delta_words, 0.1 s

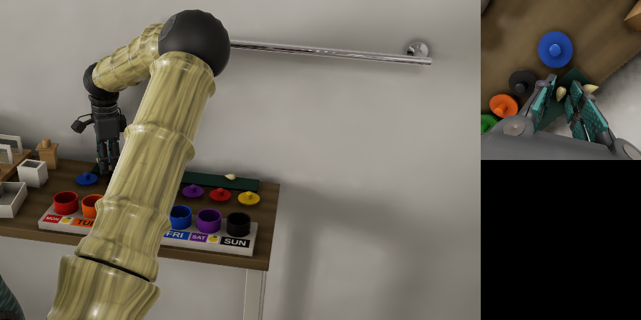R -309 686 1174, 0 100 0, -35 0 94, 28. Camera 714, 2 49 87, 100 -5 0

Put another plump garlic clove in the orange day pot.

R right 0 close 16
